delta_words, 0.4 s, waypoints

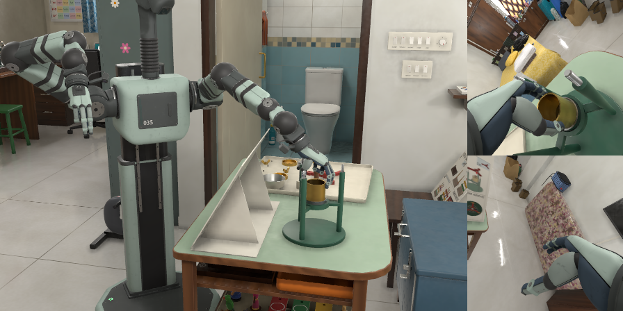R -410 336 1392, 1 100 0, 32 -1 -95, 74, tips 13 -4 105, 20 83 105, 5 83 105, -8 34 55. L 241 516 1425, -1 100 0, -99 -1 16, 51, tips 13 -7 104, 20 -70 105, 5 -71 105, -8 -36 47. Base. Camera 678, 0 29 96, 100 0 0

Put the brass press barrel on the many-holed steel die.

R right 0 L down 2 close 15t501479497i498511499m500510499r500499500 B500500500
